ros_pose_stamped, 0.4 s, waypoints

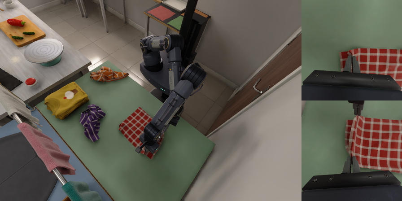R 431 274 869, 44 14 -89, 19 -98 -6, 4. L 604 272 867, 19 5 -98, -11 -99 -8, 2. Base. Camera 773 366 1747, -43 -29 -86, -65 75 7
right_pose: {position: {x: 0.4306, y: 0.2739, z: 0.8688}, orientation: {x: -0.967, y: -0.087, z: -0.234, w: 0.050}}
right_gripper: {position: 0.0043}
left_pose: {position: {x: 0.6043, y: 0.2717, z: 0.8666}, orientation: {x: -0.994, y: 0.058, z: -0.091, w: 0.033}}
left_gripper: {position: 0.0023}
base: {forward: 0.0000, left: 0.0000, turn_left: 0.000}

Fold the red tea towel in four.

right_pose: {position: {x: 0.4289, y: 0.2425, z: 0.9037}, orientation: {x: -0.970, y: -0.053, z: -0.226, w: 0.067}}
right_gripper: {position: 0.0018}
left_pose: {position: {x: 0.6040, y: 0.2397, z: 0.9012}, orientation: {x: -0.992, y: 0.048, z: -0.093, w: 0.065}}
left_gripper: {position: 0.0027}
base: {forward: -0.0001, left: -0.0001, turn_left: 0.000}
